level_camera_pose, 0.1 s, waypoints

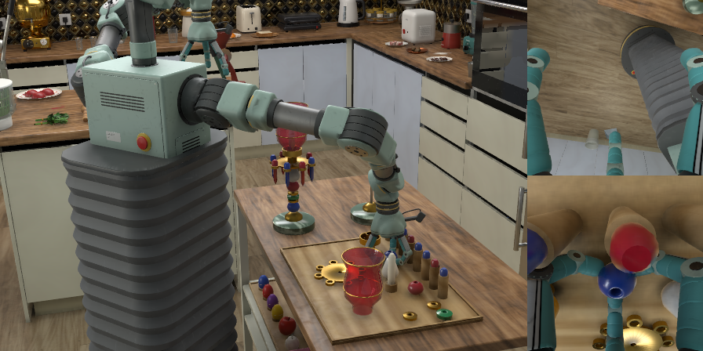R 305 871 1678, 7 100 0, -34 2 -94, 29, tips 0 -22 132, 20 12 132, -19 11 132. L -201 434 2174, 0 100 0, 83 0 -55, 142, tips 0 82 147, 71 -41 147, -71 -41 147. Base. Camera 883, -1 34 94, 100 4 0
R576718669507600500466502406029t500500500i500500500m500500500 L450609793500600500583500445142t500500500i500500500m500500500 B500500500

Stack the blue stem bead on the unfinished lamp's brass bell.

R576710670507600500466502406014t500504498i492495497m507497497
